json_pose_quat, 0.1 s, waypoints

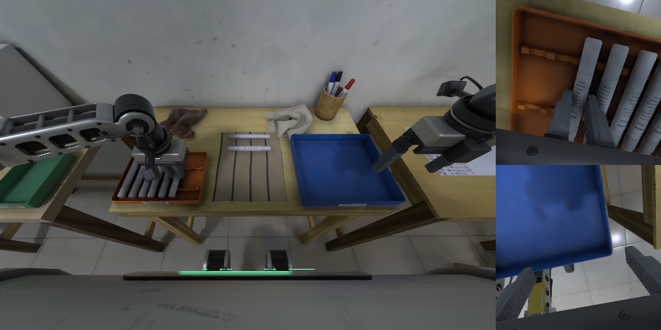R 310 -348 138, 0 0 -100, 0 -100 0, 110. L 359 208 28, 0 0 -100, 1 100 0, 16. Base. Head 0 56. Camera 111 0 441, 56 0 -83, 0 -100 0
{"right": {"position": [0.310, -0.348, 0.138], "rotation": [0.000, 1.000, 0.000, 0.000], "gripper": 0.110}, "left": {"position": [0.359, 0.208, 0.028], "rotation": [0.002, 0.006, 1.000, -0.002], "gripper": 0.016}, "base": [0.000, 0.000, 0.000], "head": [-0.001, 0.980]}

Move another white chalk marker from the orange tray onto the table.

{"right": {"position": [0.310, -0.347, 0.138]}, "left": {"rotation": [0.002, -0.001, 1.000, -0.002], "gripper": 0.012}, "base": [0.000, 0.000, 0.001], "head": [-0.003, 0.978]}
